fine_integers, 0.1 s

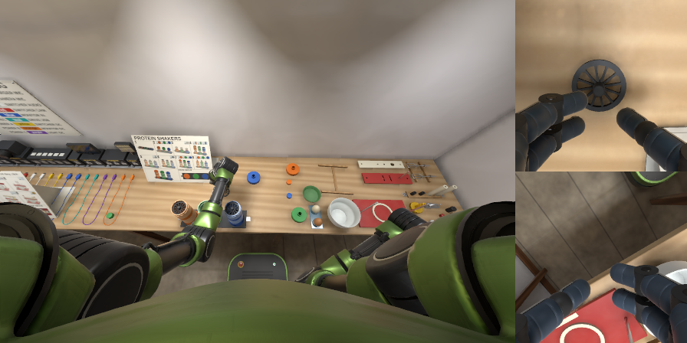R 193 -519 210, 1 0 -100, 48 88 1, 16, tips 0 -17 145, 12 16 147, -12 16 147. L 523 205 78, -1 0 -100, 13 99 0, 24, tips 0 21 145, 12 -19 147, -12 -20 147. Base. Camera 100 -1 968, 50 0 -86, 0 -100 0
19296,-51948,20956,7765,30402,85,1617,0,-1740,14520,1152,1588,14676,-1151,1587,14657,52342,20452,7776,-2098,-31289,-7,2387,0,2130,14537,1152,-1928,14689,-1151,-2006,14685,0,0,0

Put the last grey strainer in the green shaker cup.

19322,-51949,20952,7766,30401,72,1619,0,-1792,14589,1152,1617,14679,-1151,1634,14655,52205,20553,3540,-2021,-31302,74,2385,0,2124,14598,1152,-1964,14699,-1152,-2018,14680,-3,-1,2
